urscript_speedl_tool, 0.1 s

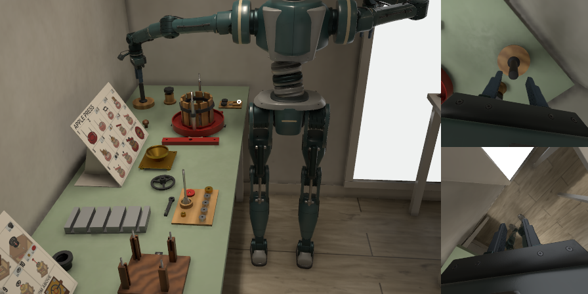R 704 643 2159, 1 100 0, 74 -1 -68, 34. L -450 820 2130, 0 100 0, -40 0 92, 50. Base. Camera 973, -2 51 86, 100 4 0

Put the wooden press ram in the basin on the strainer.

speedl(in_tool([0.000, 0.000, 0.000, 0.00, 0.00, 0.00]), a=5) # right
rq_move(176) # right
speedl(in_tool([-0.014, -0.005, 0.095, 0.00, 0.00, 0.00]), a=5) # left
rq_move(139) # left
set_base([0.000, 0.000, 0.00])
